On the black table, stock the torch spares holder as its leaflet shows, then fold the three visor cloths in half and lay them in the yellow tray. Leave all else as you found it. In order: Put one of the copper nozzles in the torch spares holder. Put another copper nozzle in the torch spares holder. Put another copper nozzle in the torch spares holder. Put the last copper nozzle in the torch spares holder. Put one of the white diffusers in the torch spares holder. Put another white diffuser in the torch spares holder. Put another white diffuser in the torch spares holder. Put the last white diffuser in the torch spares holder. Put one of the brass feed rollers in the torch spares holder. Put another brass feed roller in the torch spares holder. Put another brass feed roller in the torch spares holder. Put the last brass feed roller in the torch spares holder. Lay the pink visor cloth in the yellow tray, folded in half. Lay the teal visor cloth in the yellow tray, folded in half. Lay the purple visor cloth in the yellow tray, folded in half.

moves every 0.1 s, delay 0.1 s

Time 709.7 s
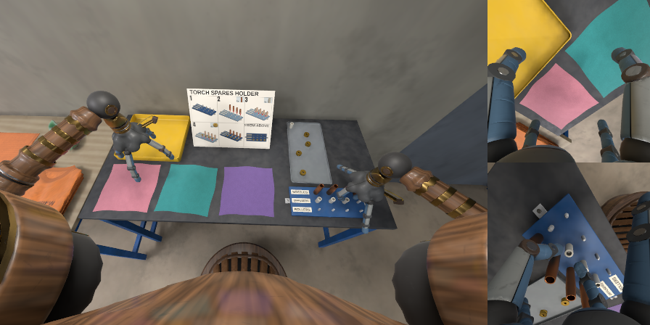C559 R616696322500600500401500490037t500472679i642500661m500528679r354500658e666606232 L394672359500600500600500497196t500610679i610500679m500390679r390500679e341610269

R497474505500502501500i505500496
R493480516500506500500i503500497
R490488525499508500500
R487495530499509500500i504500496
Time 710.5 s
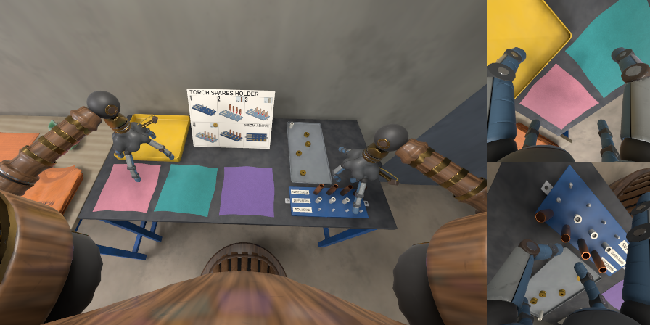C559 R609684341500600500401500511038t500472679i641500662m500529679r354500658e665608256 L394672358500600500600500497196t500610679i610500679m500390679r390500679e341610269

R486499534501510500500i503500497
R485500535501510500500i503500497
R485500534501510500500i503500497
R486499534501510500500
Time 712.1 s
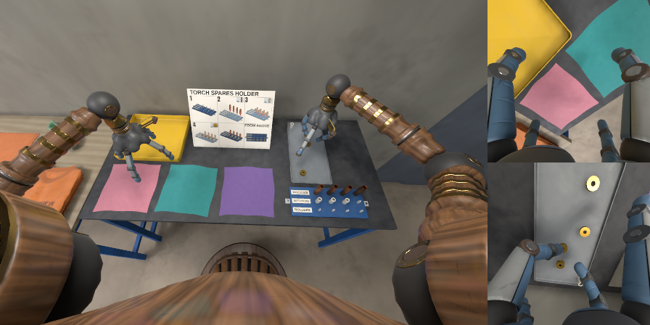C559 R585684398499600499423500563038t500472679i637500665m500529679r354500658e639612308 L395672358500600500600500497196t500610679i610500679m500390679r390500679e341610268

R492504520501506500500i505500496e482499519
R493509516501506500500i505500496
R496509511501505500500i505500496
R499504504i504500496
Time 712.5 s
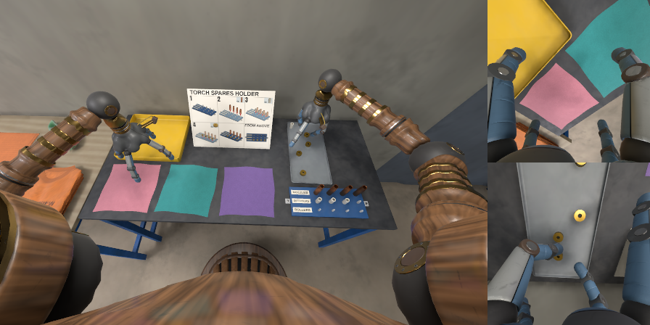C559 R581686407500600499430501571038t500472679i642500661m500529679r354500658e632612316 L395672358500600500600500497196t500610679i610500679m500390679r390500679e342610268

hold
Ri503500497
Ri505500496
Ri503500498r498500498
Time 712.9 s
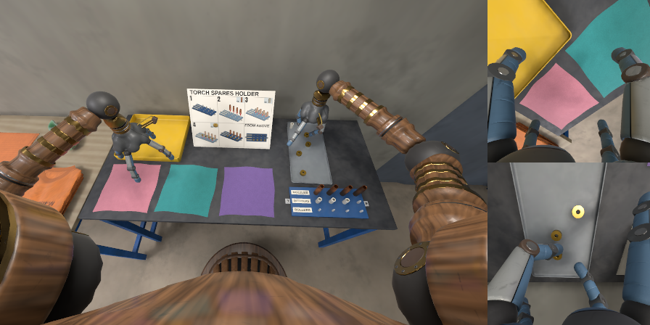C559 R581687408500600500431500572038t500472679i643500661m500529679r354500658e631613316 L395672358500600500600500497196t500610679i610500679m500390679r390500679e341610268

Ri495500504r507500506
Rr507500506
Ri493500506r507500506
Ri493500505r507500505
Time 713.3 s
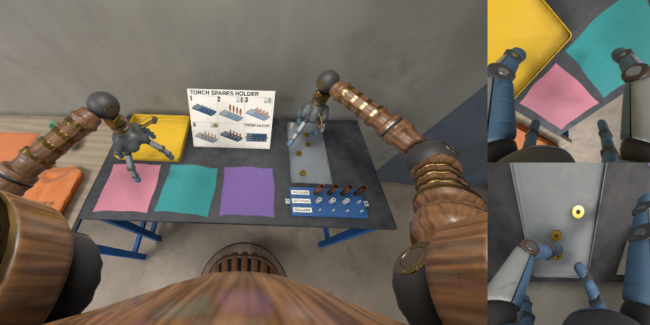C559 R581687408500600500431500572038t500472679i639500664m500529679r360500663e631613316 L395672358500600500600500497196t500610679i610500679m500390679r390500679e342610268

Ri493500505r507500505
Ri493500505r507500505
Ri493500505r507500505
Ri492500505r508500505
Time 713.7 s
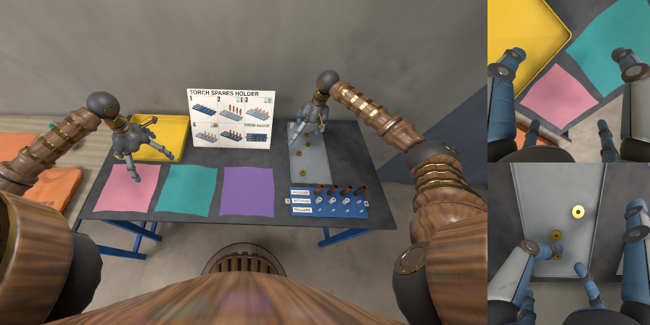C559 R581687408500600500431500572038t500472679i630500670m500529679r369500670e631613316 L395672358500600500600500497196t500610679i610500679m500390679r390500679e342610268

Ri492500505r508500505
Ri492500504r508500504
Ri492500504r508500504
Ri492500504r508500504
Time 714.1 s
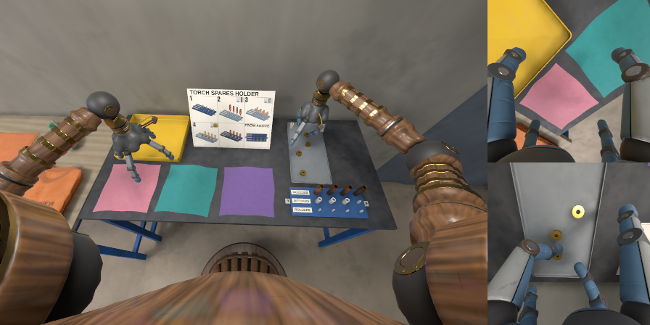C559 R581687408500600500431500572038t500472679i619500677m500529679r379500676e631613316 L395672358500600500600500497196t500610679i610500679m500390679r390500679e342610268

R500500500i492500504r508500504
R499501504i492500504r508500504
R498502506i492500503r508500503
R497503508i492500503r508500503
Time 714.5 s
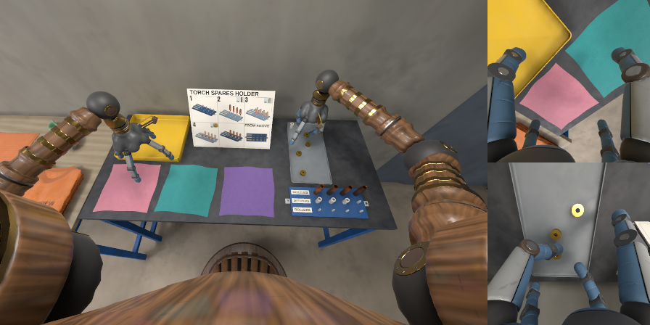C559 R580688410500600500431500572038t500472679i609500682m500529679r390500681e629613318 L395672358500600500600500497196t500610679i610500679m500390679r390500679e341610268

R496503508i492500503r508500503
R496503509i492500503r508500503
R497503509i492500503r508500503
R497503509i492500502r508500502
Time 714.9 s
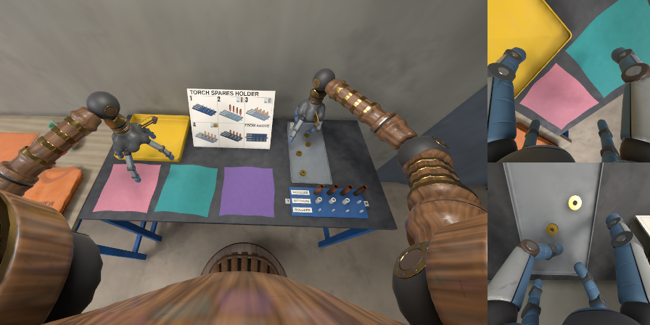C559 R579689414500600500431500572038t500472679i601500685m500529679r398500684e626612320 L395672358500600500600500497196t500610679i610500679m500390679r390500679e342610268

R497503509i491500502r508500502
R496503510i491500502r509500502
R496503510i491500502r509500502
R497503510i491500502r509500502
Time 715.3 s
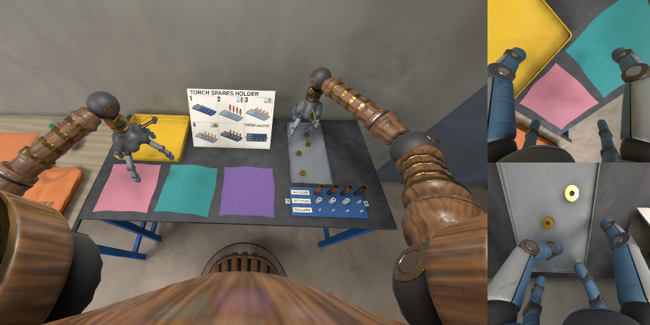C559 R577691419500600499431500572038t500472679i590500687m500529679r408500687e622612324 L395672358500600500600500497196t500610679i610500679m500390679r390500679e342610268

R497503509i491500501r509500502
R497502508i491500501r509500501
R497502507i491500501r509500501
R498502507i491500501r509500501
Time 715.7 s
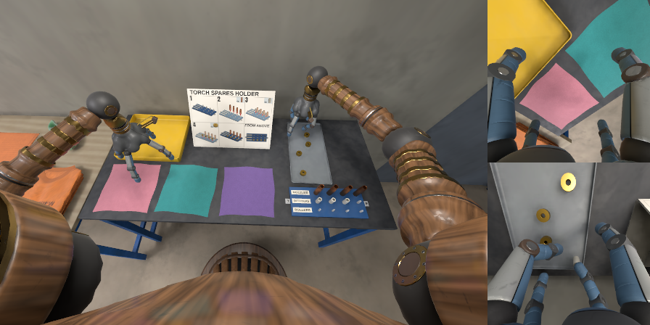C559 R575693423500600499431500572038t500472679i579500689m500529679r420500689e617611327 L395672358500600500600500497196t500610679i610500679m500390679r390500679e342610268

R498502505i491500501r509500501
Ri491500500r509500501
R501499499i491500500r509500500
Ri491500500r509500500e499496502
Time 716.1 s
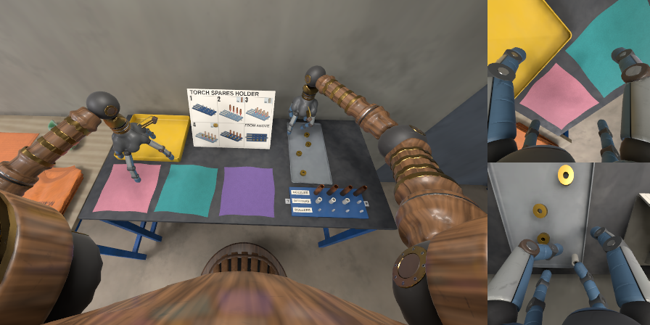C559 R574694425500600500431500572038t500472679i568500690m500529679r430500690e615611329 L395672358500600500600500497196t500610679i610500679m500390679r390500679e342610268

Ri491500500r509500500
Rr509500500
hold
R501500500i497500499
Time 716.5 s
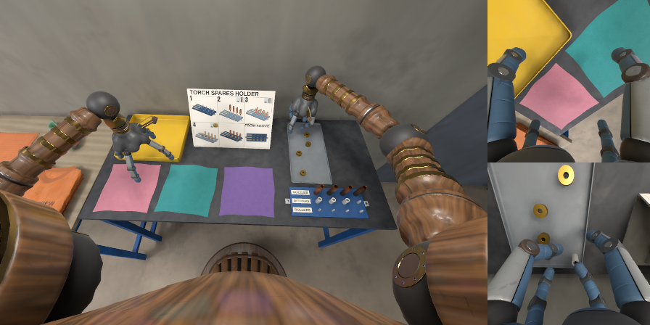C559 R574694425500600500431500572037t500472679i559500690m500529679r441500690e615610329 L395672358500600500600500497196t500610679i610500679m500390679r390500679e342610268

R500500503r502500499
R498501505i498500499
R497501507i497500499r502500499
R498502507i497500499r503500499
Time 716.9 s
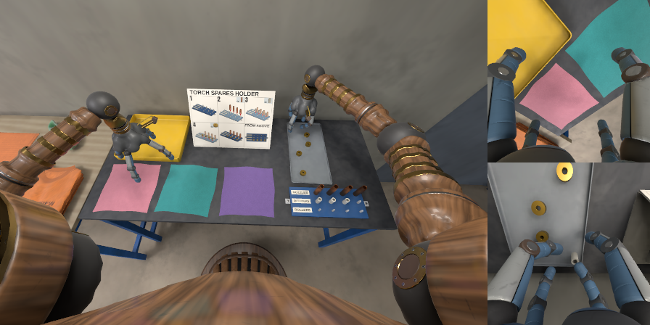C559 R574694427500600500431500572038t500471679i556500689m500529679r444500689e613610331 L395672358500600500600500497196t500610679i610500679m500390679r390500679e342610268

R498502508i497500499r504500499
R497502508i497500499
R498501508i497500499r503500499
R498501507i497500499r503500499
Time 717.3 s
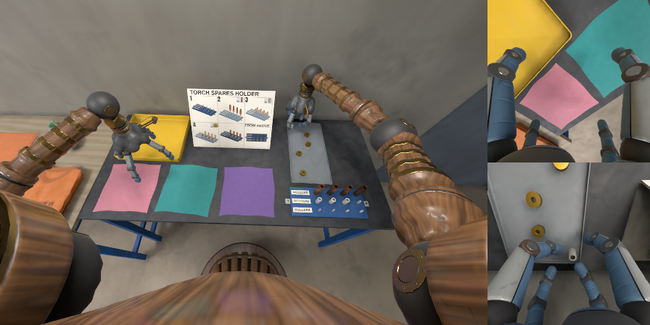C559 R572695432500600500431500572038t500472679i551500687m500529679r448500688e607609334 L395672358500600500600500497196t500610679i610500679m500390679r390500679e342610268

R498502507i497500499r503500499
R498502506i497500499r503500499
R498501506i497500499r503500499
R499500504i497500499r503500499
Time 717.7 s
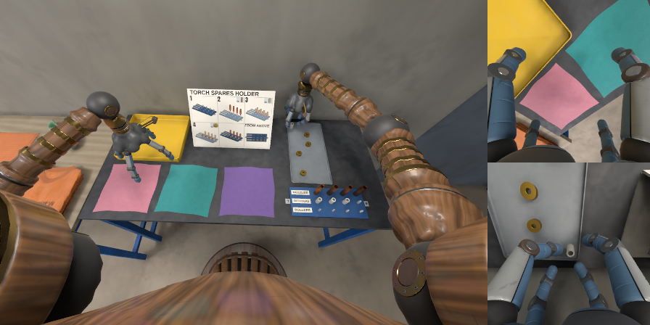C559 R571696435500600500431500572038t500472679i548500686m500529679r452500686e603608337 L395672358500600500600500497196t500610679i610500679m500390679r390500679e342610268

Ri497500499r503500499
Ri497500499r503500499
hold
Ri498500499r502500499
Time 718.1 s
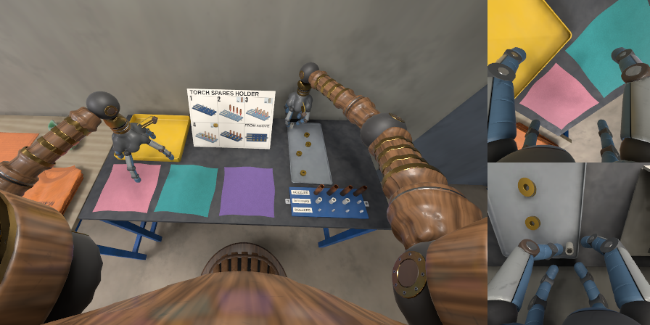C559 R571696436500600500431500572038t500471679i545500685m500529679r455500685e602608337 L395672358500600500600500497196t500610679i610500679m500390679r390500679e342610268

Ri498500499r502500499
R501500499i498500499r502500499
R501502499i498500499r502500499
R501504498i498500499r502500499
R500505498i498500499r502500499
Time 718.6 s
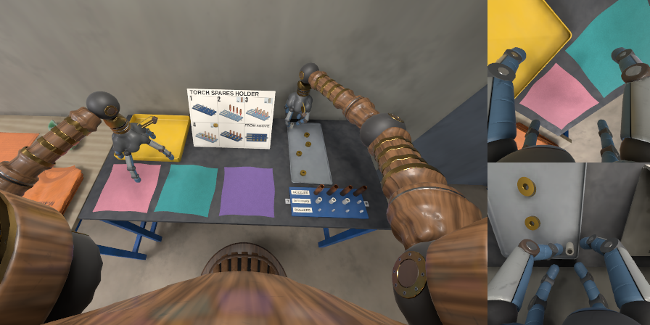C559 R571697436500600500431500572038t500471679i542500684m500529679r457500684e602608337 L395672358500600500600500497196t500610679i610500679m500390679r390500679e342610268

R500506499i498500499r502500499
R500507499i498500499r502500499
R501507499i498500499r502500499
R501506499i498500499r502500499
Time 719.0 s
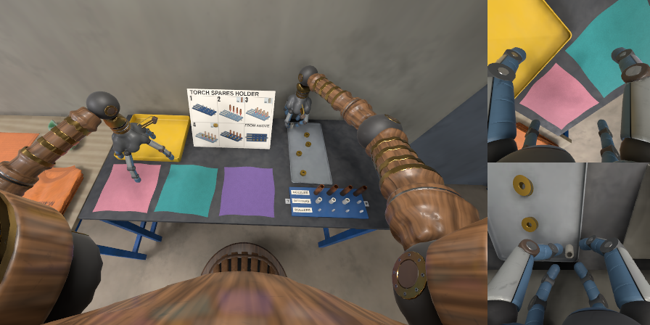C559 R571701436500600500431500572038t500471679i540500683m500529679r460500683e600609337 L395672358500600500600500497196t500610679i610500679m500390679r390500679e342610268

R500506499i498500499r502500499
R500506499i498500499r502500499
R501506498i498500499r502500499
R501505498i498500499r502500499
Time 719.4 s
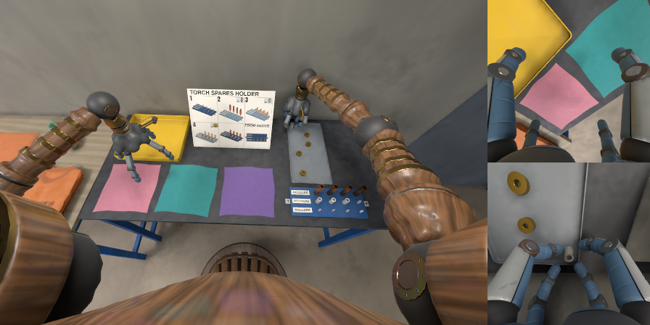C559 R571704436500600500431500572038t500471679i538500681m500529679r462500681e598611337 L395672358500600500600500497196t500610679i610500679m500390679r390500679e342610268

R500504499i498500499r502500499
R500502499i499500499r502500499
Ri499500499r501500499
Ri499500499r501500499
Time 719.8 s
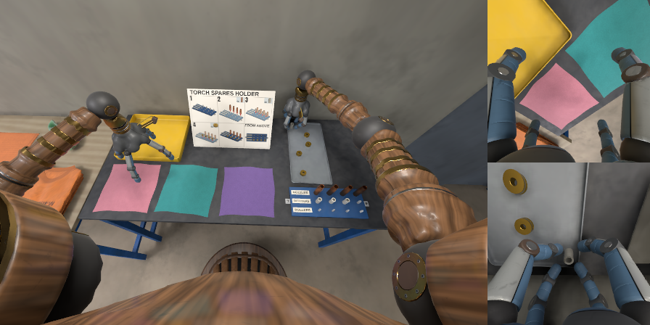C559 R570706436500600500431500572038t500471679i536500680m500529679r464500680e597611337 L395672358500600500600500497196t500610679i610500679m500390679r390500679e342610268

Ri499500499r501500499
Rr501500499
hold
Rt500506500m500497500
hold
Rt500506499m500497500
Rt500506499m500497500
Rt500506499m500497500
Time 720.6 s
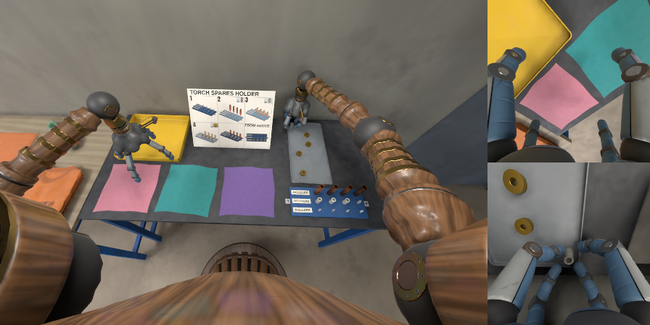C559 R570706436500600500431500572030t500477679i535500679m500526679r465500679e597611337 L395672358500600500600500497196t500610679i610500679m500390679r390500679e342610268

Rt500506499m500497500
Rt500506499m500497500
Rt500506499m500497500
Rt500506499m500497500
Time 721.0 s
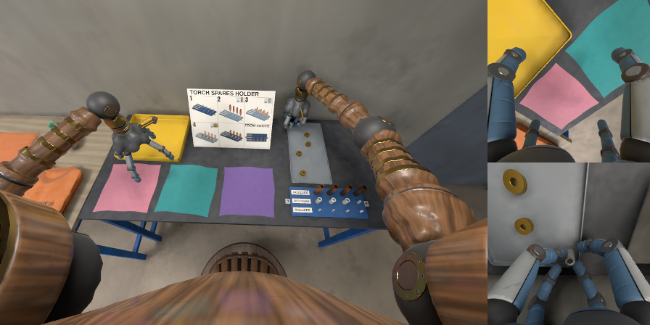C559 R570706436500600500431500572018t500485678i535500679m500523679r465500679e597611337 L395672358500600500600500497196t500610679i610500679m500390679r390500679e342610268

Rt500506499m500497500
Rt500506499
Rt500506499m499497500
Rt500506499
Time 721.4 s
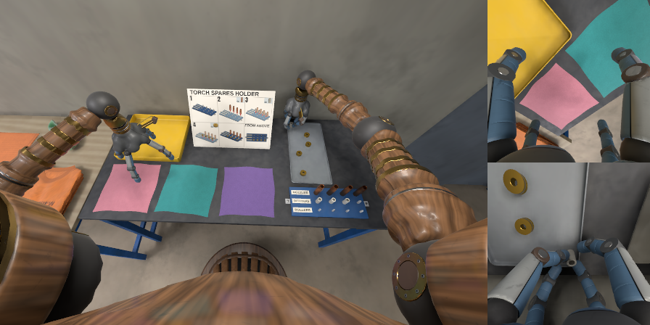C559 R570705436500600500431500572014t500490678i535500679m500524680r465500679e598611338 L395672358500600500600500497196t500610679i610500679m500390679r390500679e342610268

R501495498t500507497m499497500
R501487498t500510495m500496500
R501478499t500513491m501495499e505488503
R502472498500498500500
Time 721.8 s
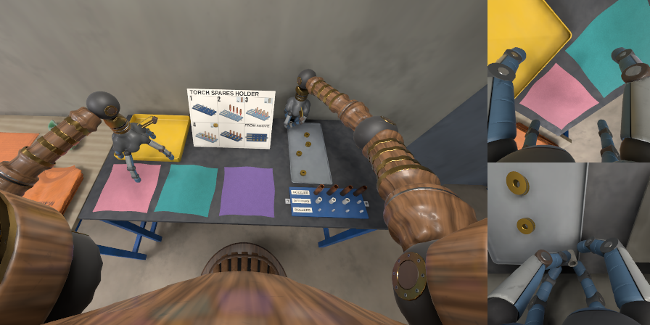C559 R570702436500600500431500572013t500495677i535500679m499528684r465500679e601609337 L395673358500600500600500497196t500610679i610500679m500390679r390500679e342610268

R504470493500497500500
R507473486500496501500t500501499
R511478479500495501500t500501498
R515486473499495500500t500498500
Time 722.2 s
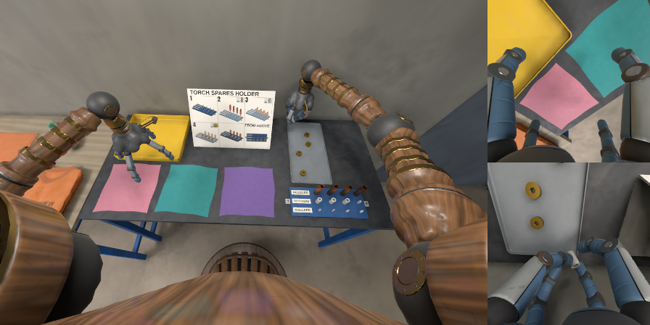C559 R572691433500600501428500570013t500497675i535500679m500530685r465500679e608606335 L395673358500600500600500497196t500610679i610500679m500390679r390500679e342610268

R517493470499495500500t500497501
R517498469499494501500t500497501e526504482
R516500470499495501500
R515500472499495500500
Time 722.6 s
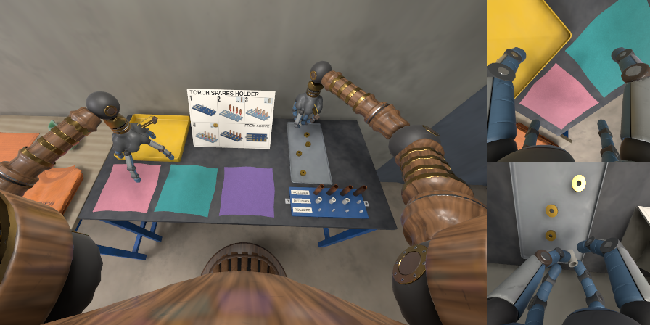C559 R578687422500600501423500563015t500491677i535500679m500526683r465500679e622608326 L395672358500600500600500497196t500610679i610500679m500390679r390500679e342610268

R513500474499496500500
R512500477499496500500
R509500483
hold
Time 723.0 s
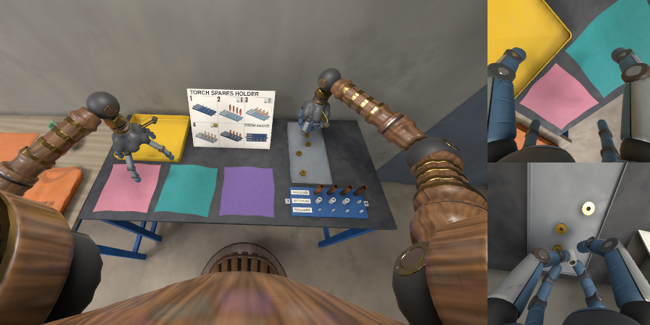C559 R584687411500600501419500558015t500490677i535500679m500525683r465500679e631611317 L395672358500600500600500497196t500610679i610500679m500390679r390500679e341610268

hold
hold
hold
R501499498i503500499r497500499
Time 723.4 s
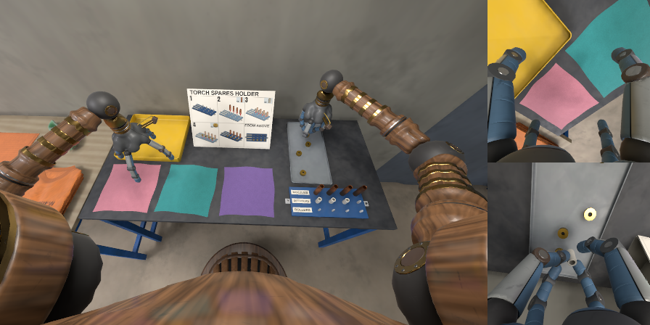C559 R585687409500600500418500558014t500490677i535500679m500524683r465500679e632612316 L395673358500600500600500497196t500610679i610500679m500390679r390500679e342610268

Ri508500502r492500502
Rm501495499
Ri508500502r492500502
Ri508500502r492500502
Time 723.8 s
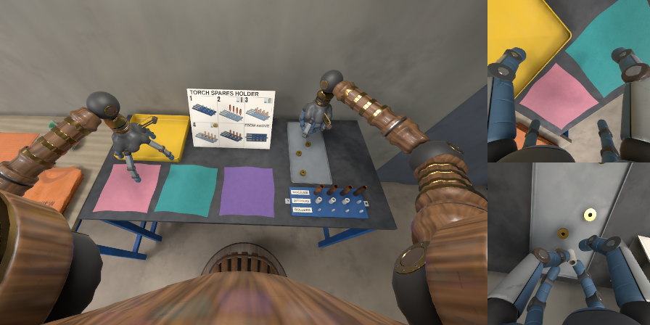C559 R585687409500600500418500558014t500490677i541500680m500524683r459500680e632612316 L395672358500600500600500497196t500610679i610500679m500390679r390500679e341610268

Ri508500502r492500502
Ri508500502r492500502
Ri508500501r492500501
hold
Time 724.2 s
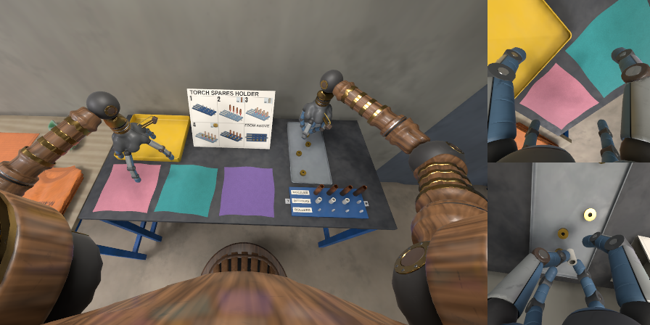C559 R585687409500600500418500558014t500490677i550500683m501524683r450500683e632612316 L395672358500600500600500497196t500610679i610500679m500390679r390500679e342610268

hold
hold
hold
R509497484500496500500
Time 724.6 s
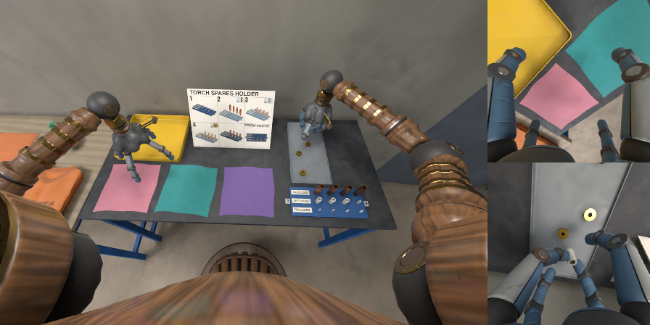C559 R585687409500600500418500558015t500489678i555500683m501524683r445500683e632612316 L395672358500600500600500497196t500610679i610500679m500390679r390500679e341610268

R517494469500492500500e523500476
R521493463500491501500e527499471
R521493463500491501500
R521494463499490500500
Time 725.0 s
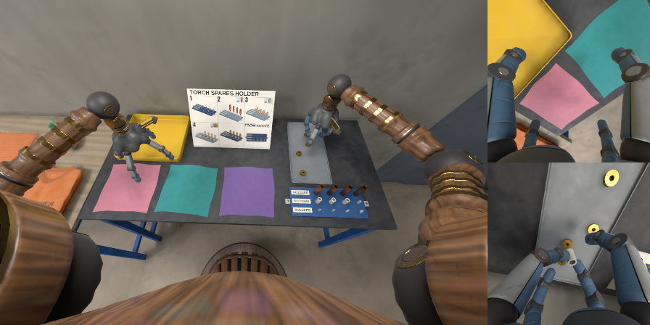C559 R591685397500600501413500549014t500489678i555500683m501524683r445500683e644612303 L395672358500600500600500497196t500610679i610500679m500390679r390500679e341610268

R520494464499490500500
R520494464499491500500
R520494463499491500500e520495469
R520494463499491500500
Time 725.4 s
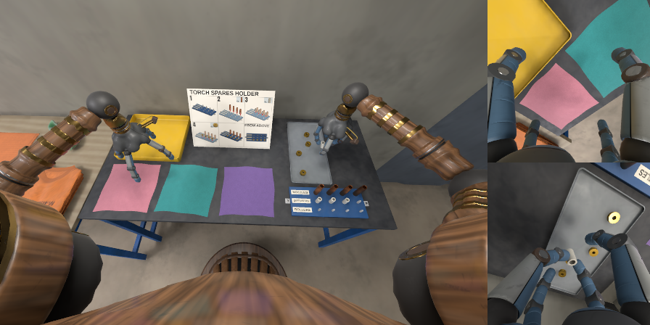C559 R599683383500600501407500537014t500489678i555500683m501524683r445500683e651612292 L394672358500600500600500497196t500610679i610500679m500390679r390500679e341610268

R521493464499491500500
R520494464499491501500
R520494464499491501500
R520494463499491500500
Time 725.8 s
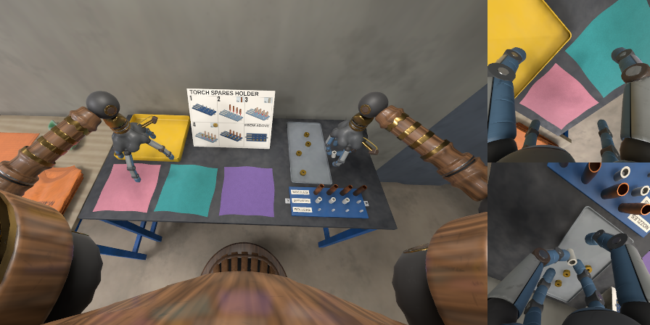C559 R608680368500600501403500524014t500489678i555500683m501524683r445500683e659610276 L394672358500600500600500497196t500610679i610500679m500390679r390500679e341610268

R520494464499491500500e513489466
R518496466499492500500
R517498468499493500500
R517499468499494500500
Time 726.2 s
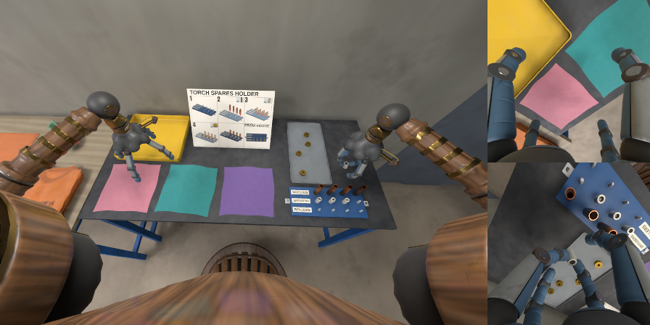C559 R617679351500600500400500509014t500489678i555500683m501524683r445500683e665606256 L394672358500600500600500497196t500610679i610500679m500390679r390500679e341610269

R517499468500495500500
R517499469500495500500
R517500469499494500500
R517499469499494500500
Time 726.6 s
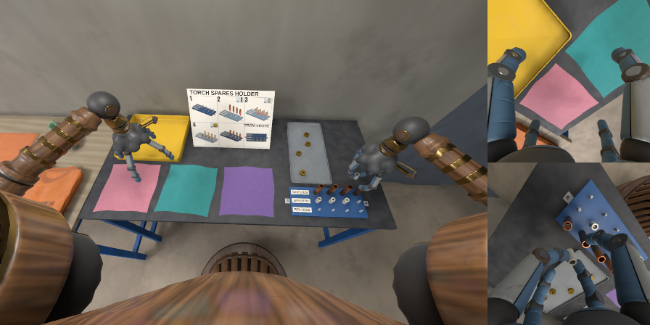C559 R624679339500600501400500502014t500489678i555500683m501524683r445500683e667605244 L394672358500600500600500497196t500610679i610500679m500390679r390500679e341610269

R516499468500494500500
R517499468500494500500
R515499471499495500500
R509499482499497500500
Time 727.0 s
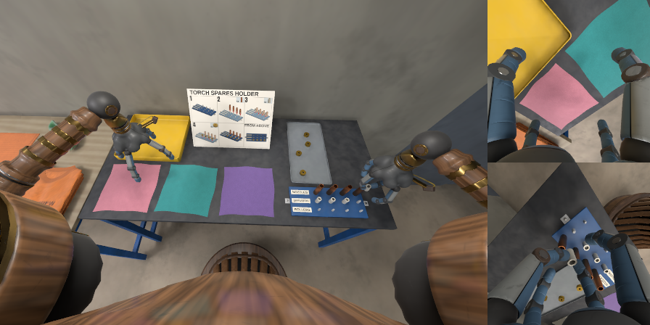C559 R631679326500600501400500492014t500489678i555500683m501524683r445500683e667601228 L394672358500600500600500497196t500610679i610500679m500390679r390500679e341610269

R503500493
R500500499
hold
hold
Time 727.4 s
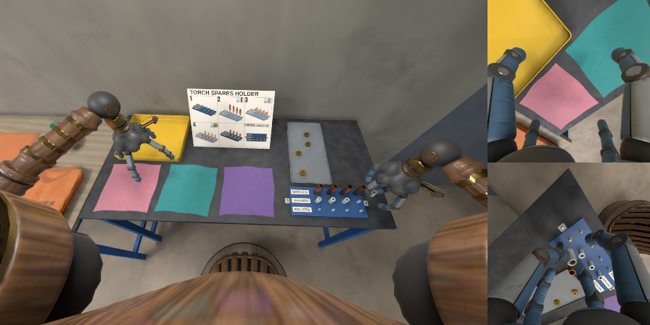C559 R634679322500600500401500490014t500489678i555500683m501524683r445500683e667600223 L394672359500600500600500497196t500610679i610500679m500390679r390500679e341610269

hold
Ri505500500r495500500
Ri508500501r492500501
Ri508500501r492500501
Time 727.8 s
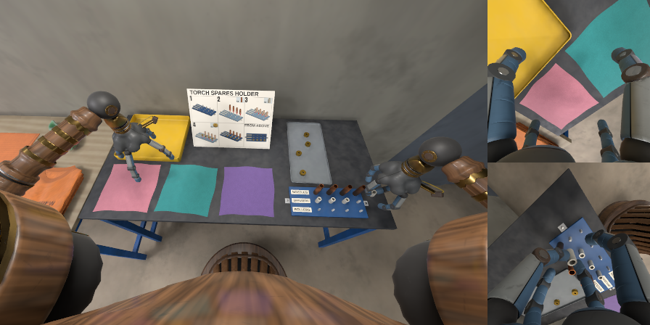C559 R634679322500600500401500490014t500489678i556500683m501524683r444500683e667600223 L394672359500600500600500497196t500610679i610500679m500390679r390500679e341610269

Ri508500501m501495499r492500501
Ri508500500r492500500
Ri508500500r492500500
Ri508500500r492500500
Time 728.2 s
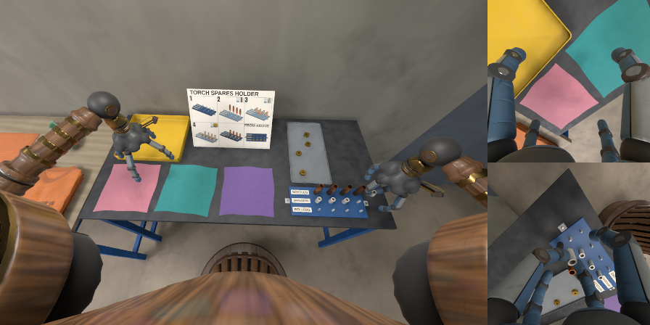C559 R634679322500600500401500490014t500489678i567500684m502524684r433500684e667600223 L394672359500600500600500497196t500610679i610500679m500390679r390500679e341610269

Ri508500500r492500500
hold
hold
Ri508500499r492500499
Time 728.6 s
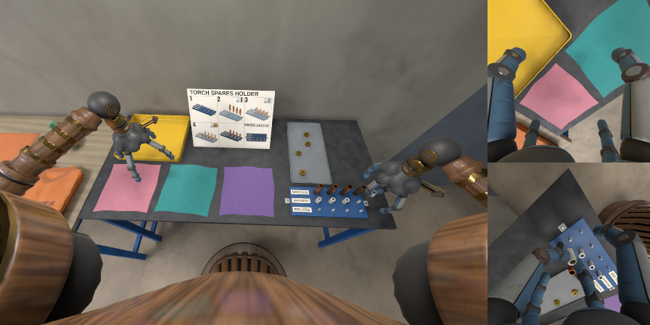C559 R634679322500600500401500490014t500489678i575500684m502523684r425500684e667600223 L394672359500600500600500497196t500610679i610500679m500390679r390500679e341610269

Ri508500499r492500499
Ri508500499r492500499
Ri508500499r492500499
Ri508500499m501495499r492500499
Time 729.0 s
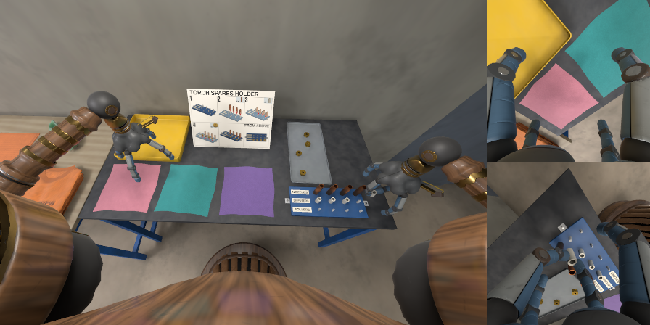C559 R634679322500600500401500490014t500489678i583500683m502523684r417500683e667600223 L394672359500600500600500497196t500610679i610500679m500390679r390500679e341610269

Ri508500499r492500499
Ri508500498r492500498
hold
hold
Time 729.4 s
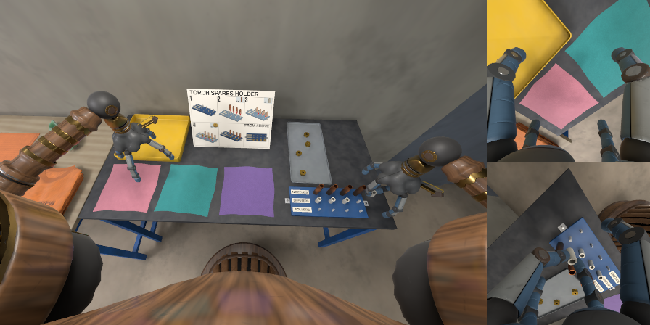C559 R634679322500600500401500490014t500490678i592500682m503523685r408500682e667600223 L394672359500600500600500497196t500610679i610500679m500390679r390500679e341610269

R501505499500500503500
R501511499500500506500
R501515499500500507500e497507497
R502516500500500508500
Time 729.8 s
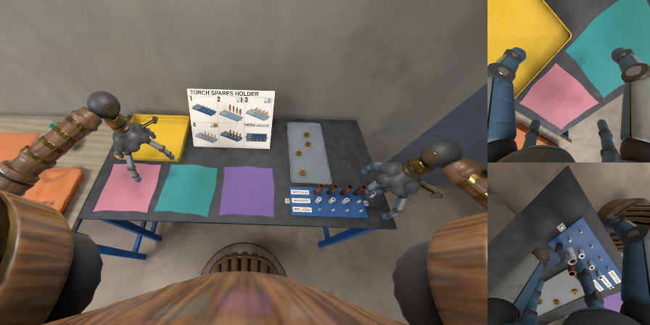C559 R634681322496600499401495490014t500490678i596500681m503523685r405500681e666601222 L394672359500600500600500497196t500610679i610500679m500390679r390500679e341610269

R502517499500500509500
R501518499500500509500
R501518499499500509500
R501517500499500509500
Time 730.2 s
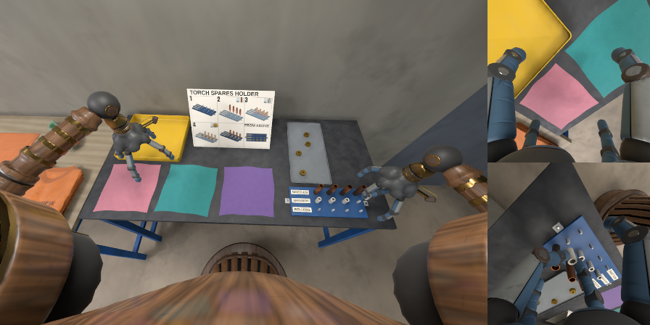C559 R634689322483598499402483490014t500490678i596500681m503523685r404500681e664606221 L394672359500600500600500497196t500610679i610500679m500390679r390500679e341610269

R501515500500500507500
R501512499500500506500
R500506498
R500501499
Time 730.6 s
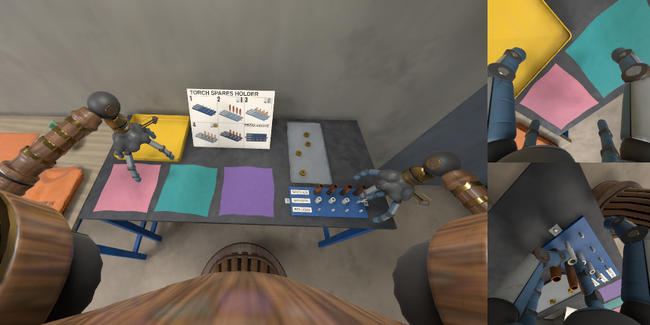C559 R634696322471596497405471490014t500490678i596500681m503523685r404500681e662611221 L394672359500600500600500497196t500610679i610500679m500390679r390500679e341610269

hold
R500499499
hold
R499500499
R498501499
